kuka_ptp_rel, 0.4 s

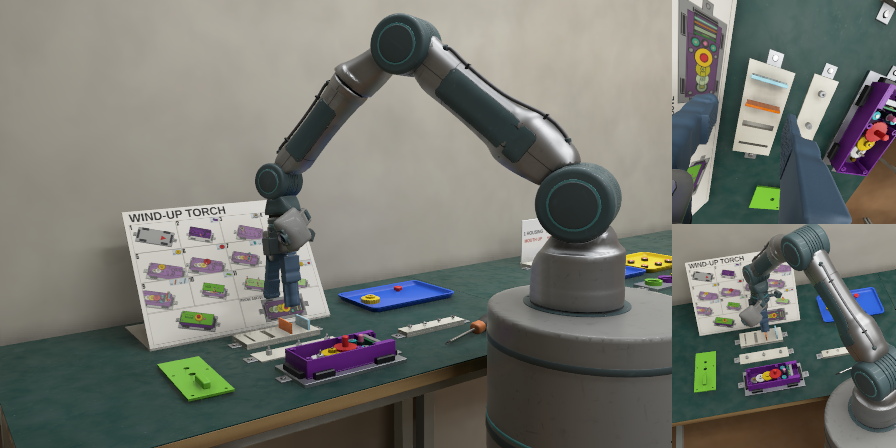R joints -22 43 95 5 49 -64, 544 225 883, -13 2 -99, -98 13 14, 75. Torso joints 182. Base. Camera -553 1026 1245, 76 -64 -15, -65 -76 -2

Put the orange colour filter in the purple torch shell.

PTP_REL {A1 0.02, A2 2.67, A3 0.35, A4 0.41, A5 -3.30, A6 -0.30}
GRIP(68.1)
